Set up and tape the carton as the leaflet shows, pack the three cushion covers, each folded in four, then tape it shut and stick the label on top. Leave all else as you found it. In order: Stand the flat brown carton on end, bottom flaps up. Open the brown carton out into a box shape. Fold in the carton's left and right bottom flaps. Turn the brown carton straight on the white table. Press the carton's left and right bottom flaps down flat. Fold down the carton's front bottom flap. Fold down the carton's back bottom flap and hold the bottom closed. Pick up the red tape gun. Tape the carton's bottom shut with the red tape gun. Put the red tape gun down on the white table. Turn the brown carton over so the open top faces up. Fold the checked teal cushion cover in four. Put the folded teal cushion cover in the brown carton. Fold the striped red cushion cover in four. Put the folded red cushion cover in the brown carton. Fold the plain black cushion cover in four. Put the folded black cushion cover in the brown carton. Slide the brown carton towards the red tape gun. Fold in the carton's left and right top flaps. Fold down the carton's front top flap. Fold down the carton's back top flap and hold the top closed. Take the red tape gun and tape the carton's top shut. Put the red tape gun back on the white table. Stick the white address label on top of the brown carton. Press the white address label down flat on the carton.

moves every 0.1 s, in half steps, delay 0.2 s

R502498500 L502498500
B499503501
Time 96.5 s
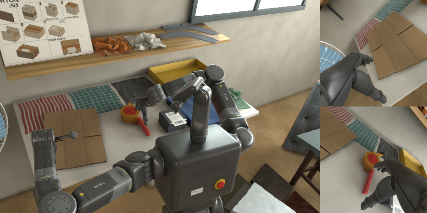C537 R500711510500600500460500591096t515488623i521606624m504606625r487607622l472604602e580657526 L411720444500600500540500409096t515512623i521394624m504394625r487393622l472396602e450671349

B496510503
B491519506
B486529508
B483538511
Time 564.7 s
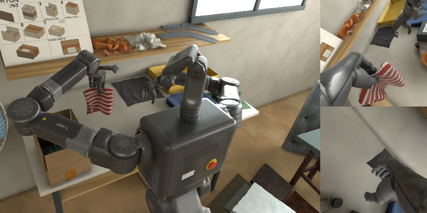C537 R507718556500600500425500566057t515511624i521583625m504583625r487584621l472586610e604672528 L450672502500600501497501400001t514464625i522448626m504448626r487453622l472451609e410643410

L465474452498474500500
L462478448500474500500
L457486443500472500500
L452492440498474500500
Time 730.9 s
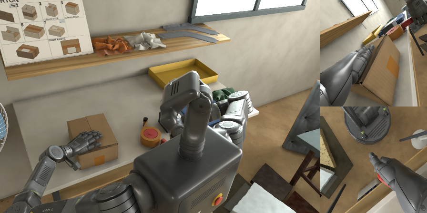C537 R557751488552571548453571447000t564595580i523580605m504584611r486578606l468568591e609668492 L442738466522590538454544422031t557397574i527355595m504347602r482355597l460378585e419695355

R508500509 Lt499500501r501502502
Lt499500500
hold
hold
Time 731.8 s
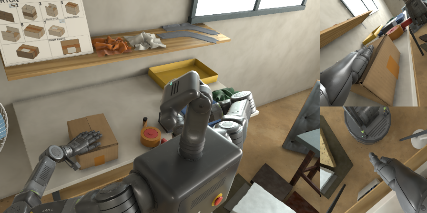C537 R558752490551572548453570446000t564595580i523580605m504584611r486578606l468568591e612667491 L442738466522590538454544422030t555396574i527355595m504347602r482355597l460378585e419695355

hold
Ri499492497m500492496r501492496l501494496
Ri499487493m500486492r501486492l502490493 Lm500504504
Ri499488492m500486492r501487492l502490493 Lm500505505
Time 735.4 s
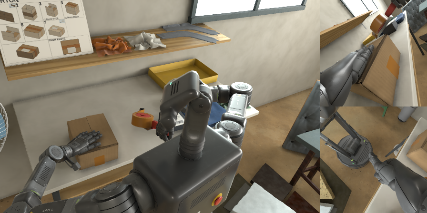C537 R538719481549587505431542441000t565595579i522547576m505545573r488547575l471555583e606659494 L442738466521590538454544423030t556396574i527355595m504347602r482355598l460378585e419695354

R465458484482518513500i500499497 Lt500500501r499497494
R466456490482518513500i500499497m500500496 Lt500500501r499497494
R468456492482516511500i500499497 Lt501501501r499497493
R470456493482516511500 Lr500498497
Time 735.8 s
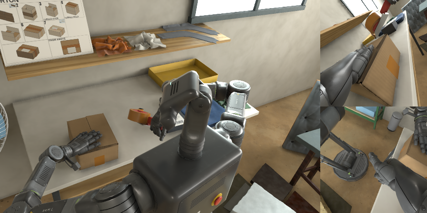C537 R529709476542589483421527445000t565595579i522546575m505544572r488546575l471555583e603657496 L442739466522590538454544422030t555395574i527355595m504346601r482353595l460378585e419695354

R469454496482516511500i500499497m500500496 Lt502501501m500503504r501502503
R467454500484516511500 Lr501504506l500500501
R466456502484516511500i500499497
R467458506484516511500 Lt502502501
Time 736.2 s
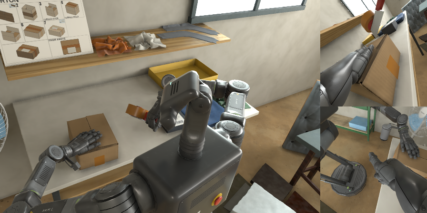C537 R522701475534587465414514452000t565595579i522546574m505544572r488546575l471555583e602657496 L442739466522590538454543422031t556396574i527355595m505346601r482353595l460377585e419695355

R467458508482516511500i500499497r500499497 Lt501501501m499503503r500501501
R465458508482516511500
R463458511484516511500l500498498e489494504 Lm499504504r500501501
R464458515484516511500i500499497m500500496 Lr500502502e496492503
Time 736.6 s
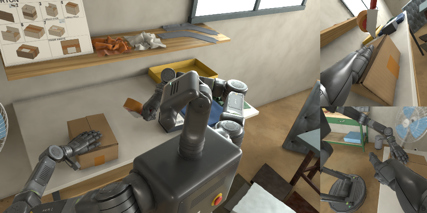C537 R514692476523582447408501461000t565595579i522545574m505544572r488545574l471555583e600658497 L442738466522590538454544422031t556396574i527355595m505346601r482354596l460377585e419695355

R464460517484516511500
R463460519484516511500r500500497 Ll500500499
R463462521483516509500
R461462521483516509500
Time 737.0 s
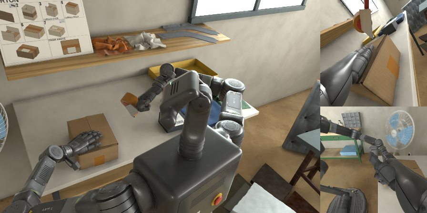C537 R507685479513575435404492472000t565595579i522545574m505543572r488545574l471554583e597657498 L442738466522590538454544423031t556396574i527355595m504347602r482355597l460377585e419694355

R462464523483516509500 Lt500501501r500502502
R464462525484516511500 Ll500500501
R464464527484516511500e484522501
R465466529483516509500r500500497l500498497e480534500 Lt500501501r501502502
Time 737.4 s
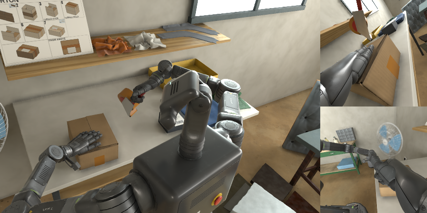C537 R497676485499563422403482487000t565595579i522545574m505543572r488545574l471553583e592659499 L442739466522590538454544423031t555396574i527355595m504347602r482355597l460377585e419694355

R465468531481516509500e472538501 Lt502501501r501502503
R465468533481516509500e471536499
R466468535483516509500r500500497e469536497 Lr500502502
R468468534483516509500m500500496e469536496 Lt500500501
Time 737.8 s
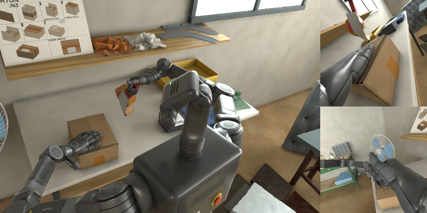C537 R490670491487551415403476500000t565595579i522545574m505543572r488545574l471553582e588665499 L442739466522590538454544422031t556396575i527355595m504347602r483355597l460377585e419694355

R468470534483516509500e466536494
R468472536483516509500e464536492 Lt500501500m499502503
R470474538483516509500m500500496r500500497e464528494 Lt497499500r501502503
R477478531487514506500e473520495 Lt495499501
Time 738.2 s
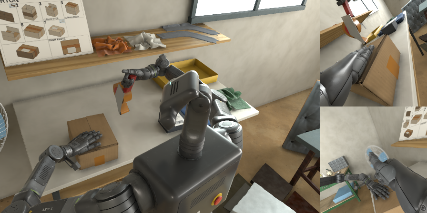C537 R482663499474536410405472516000t565595579i522545574m505543571r488545574l471552582e581673498 L442738466522590538454543422031t557397575i527355595m504347602r482356598l460377585e419694355

R485482521491510506500e483508497 Lt493498501r501502502l500500499
R494488509m500500496 Lt499500501
Lt502501500m500503503
Lt504502500
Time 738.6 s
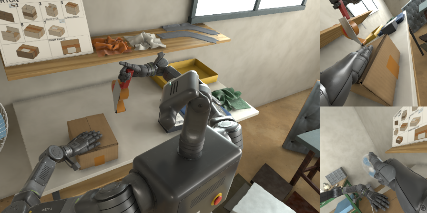C537 R477659505465524409408470527000t565595579i522545574m505542571r488544573l471552582e575678497 L442739466522590538454544423030t552395575i527355595m504347602r483356598l460377585e419694354

R499496496506500501500i500499497 Lt504502500r500502503l500500501
Rm500500496 Lt503501500m499502502
Lr500502502
Rr500500497 Lt502501501
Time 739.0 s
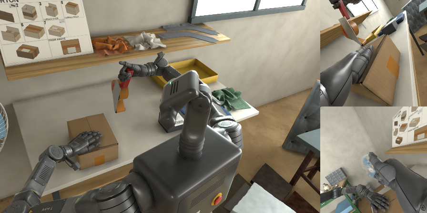C537 R477659505465525410409470527000t565595579i522545574m505542571r488544573l471552582e575678497 L442739466522590538454544422030t554396574i527355595m504347602r483355598l460377585e419694355

hold
R502496498504500501500 Lt502501501
R501496496m500501496 Lt503501501
Lr499502503
R502496498504500501500
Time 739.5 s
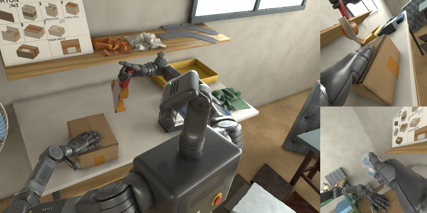C537 R477659505465526410409470527000t565595579i522545574m505542571r488544573l471552582e575678497 L442739466522590538454543422031t556396574i527355595m504347602r483355597l460377585e419694355

Lr499502502
Lr500501501
Lr500501502
Lt501501501 B500499502
R501496496504502501500 L500502498r500501501 B499497503
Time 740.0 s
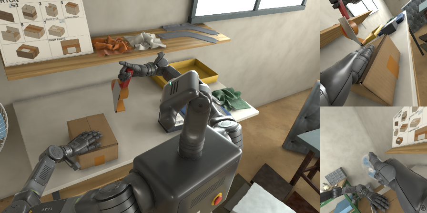C537 R477659505465526410409469527000t565595579i522545574m505542571r488544573l471552582e575678497 L442739466522590538454543422031t556396574i527355595m504347602r482355597l460377585e419694355

R504496497 L498502500498502500500r500504504 B499496505
R506496497504504501500 L498502500498504500500m500503503r500503503 B499495506
R504496497 L498502500r499501501 B499493508
R504498497504504501500 L496504501498504502500r499501501 B499492510
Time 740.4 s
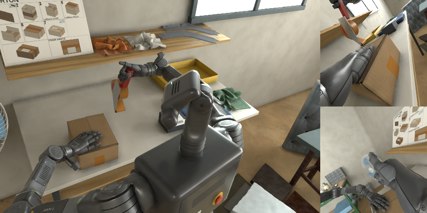C537 R477659505465526410409469526000t565595579i522545574m505542571r488544573l471552582e575678498 L442738466522590538454544422031t556397574i527355595m504347602r482355598l460377585e420694354

R506496497502504502500 L496504503498504502500t500500501 B499491511
R506496497502506502500 L496502501498504500500r500502502 B498489512
R505494495504506501500 L494502501498506500500 B498488514
R508496497504506501500 L494502503498506502500t501501500 B498488515
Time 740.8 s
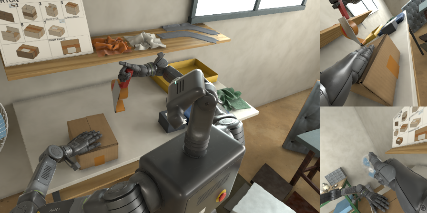C537 R477660505465526410409469527000t565595579i522545574m505542571r488544573l471552582e577679500 L442739466522590538454543422031t557397574i527355595m504347602r482355597l460377585e424695355

R506496497504506499500 L495502505498506502500t500501501 B498487516
R503496495504506499500 L492504503498508500500t500500501 B498486517
R505496495504508501500 L492504503498508500500 B498485518
R508498497504508501500 L492502503498506500500m500503504 B498484518
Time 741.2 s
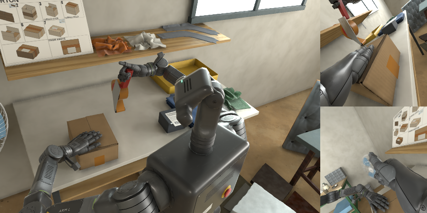C537 R477659504465526410409469526000t565595579i522545574m505542571r488544573l471552582e580679506 L441739466522590537454543422031t556396574i527355595m504347602r482355597l460377585e432695356

R507496495504508501500 L492502503498506500500t498500501 B498484519
R505496495502508502500 L491502506498508500500m500503504 B497484519
R505496495502508502500 L491502506498508502500t500500501 B497484519
R505496493504508501500 L491502504498508502500m500502503 B498483520
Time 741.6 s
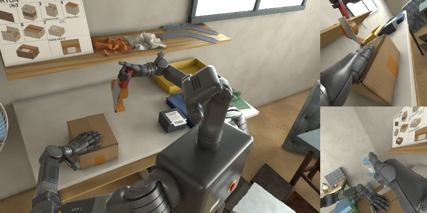C537 R477659505465526410409469527000t565595579i522545574m505542571r488544573l471552582e583680511 L441739466522590537454543422031t555396575i527355595m504346602r482355597l460377585e438695357

R505496495504508501500 L492502503498508500500m500503503 B498484520
R505496495504508499500 L491504506498508500500t501501500m500504504 B497484520
R507496495504508499500 L491502504498506500500t500501501 B497484519
R507494493504508501500 L492502501498506500500m500503503 B498484519
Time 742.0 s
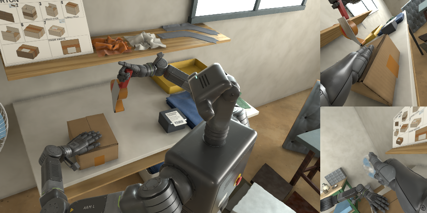C537 R476660504465526410409469527000t565595579i522545574m505542571r488544573l471552582e586680519 L441739466522590537454543422031t555396574i527355595m505346602r483355597l460377585e448695361

R505496495504506501500 L492502501498508500500t499500501 B498485518
R503496495504506501500 L491504504498508500500r499502503 B498485517
R503496495504506501500 L490502502498506500500 B498486517
R505496495504506501500 L492502501498504500500t501500500l500499499 B498487516
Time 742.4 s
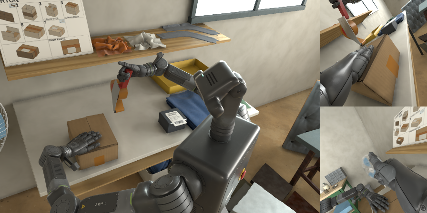C537 R476659504465526410409469526000t565595579i522545574m505542571r488544573l471552582e587680524 L441739465522590537454543422031t555396575i527355595m504346601r482355597l460377585e453695364

R505496493504506499500 L492502501498504502500m499503504r500504504l500500499 B498487515
R505496493502506500500 L494502501498506502500m499504504 B498488513
R505496495502506502500 L494502501t502501500 B498490512
R504498497504504501500 L496502499498504500500r499503503 B499491511
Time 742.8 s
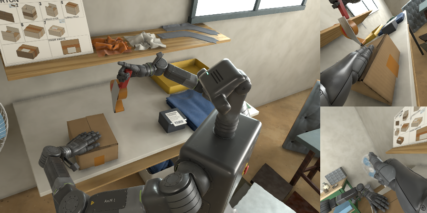C537 R476659504465526410408470526000t565595579i522545574m505542571r488544573l471552582e588680531 L441739465521590538454543422031t555396574i527355595m504346602r483355597l460377585e460693369

R501496496504504501500i500499496 L495502497t501501500 B499492510
R501496496504504501500 L496504499498502500500m500504504l500500501 B499493508
R503496495 L495504497498502500500t500500501m500504505 B499495506
Rl500499498 Lt502501501 B499496505
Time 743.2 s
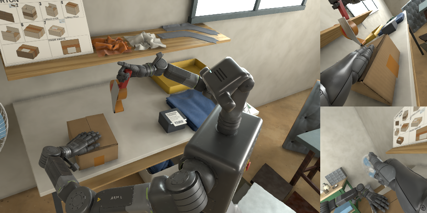C537 R476660504465525410409469527000t565595579i522545573m505542571r488544573l471552582e588679534 L441739465521590538454543422031t556396574i527355595m504347602r482355597l460377584e463693371

L497502496t500500501
L497502496496500501500t499500501m500504504 B500499502
hold
Rr500500497 L499504494t501500500
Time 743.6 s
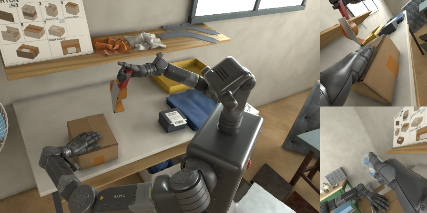C537 R476659503466526410408469526000t565595579i522545573m505542570r488544573l470552582e588679535 L441738465521590538454543422031t557397575i527355595m504347602r482355597l460377585e465692372

R502496498504502501500 Lm500503504
hold
hold
Lt498500501m500503503
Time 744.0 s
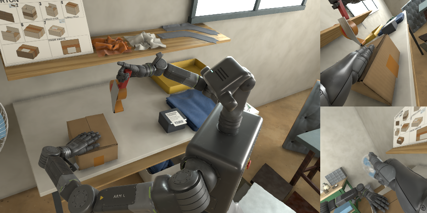C537 R476659503465526410409469527000t565595579i522545573m505542570r488544573l470552582e589679536 L440739465521590538454543422031t557396574i527355595m504346602r482355597l460377586e465692372

Lm500502503
Lm500503503
Lm500503503
Lm500502502r500503503
R498496498 L502500498500500500500m500504504
R489498506502502500500 L500504498
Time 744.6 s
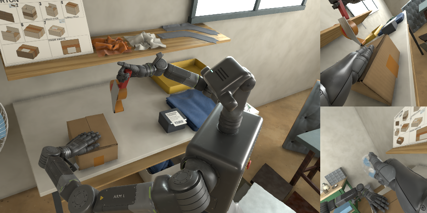C537 R476659503465526410409469527000t565595579i522545573m505542570r488544573l470552582e589679536 L441739465521590538454543422031t555396575i527355595m504346602r482355597l460377586e465692372

R476498513501504496500l500499498 L499508496
R461500521499506494500 Lr500503503
R450502525499508494500
R445504524497508494500 Lt499500500r500503504
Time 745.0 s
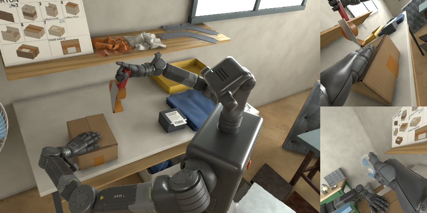C537 R472660506464525410408472529000t565595579i522545573m505542570r488544573l470552582e584679535 L441739465522590538454544423031t555396575i527355595m504347602r482356598l460377586e465693373

R443504521497508494500
R442506517497506492500 Lt499499500r500502503
R441508513497506492500e445490490 Lt498499500m501503503
R441508509497506494500e445490486 Lt499500500r500502502
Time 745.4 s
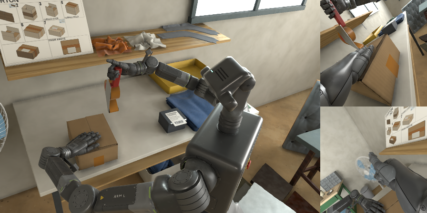C537 R462661511461523411409477534000t565595579i522545573m505542570r488544573l470552582e576679534 L441739465522590538454544423030t555396574i527355595m504347602r482355598l460377586e465693373

R440508505497504496500e444492482 L501504496t500500501r500503503
R441512499497502496500 Lm500503504
R442514494497502494500 Lm500504504
R441514490495502497500 Lt501501500m500503504
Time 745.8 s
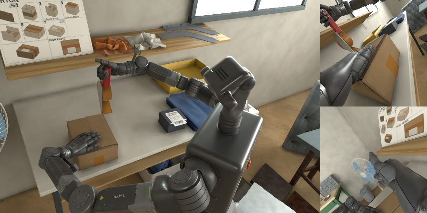C537 R447664514459519411409484538000t565595579i522544573m505542570r488544573l470552582e561678529 L441739465522590539454544423030t554396574i527355595m505347602r482355598l460377586e465693372

R441514486495500497500
R440512482495500497500 Lr500502502
R442506482497502496500
R443506480497502496500 Lt503501500m500503503
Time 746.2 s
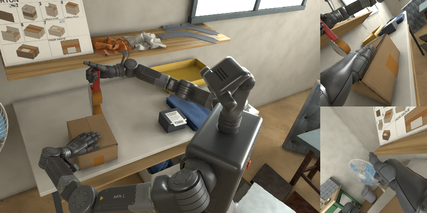C537 R435668513460516410408488538000t565595579i522544573m505542570r488544573l470552582e551678524 L440739465522590539454544423030t554396574i527355595m504346602r483355598l460377586e465693372

R447500477498500498500 Lt504501500
R457500477500500498500
R473498485502502498500
R488496492 Lt499500501
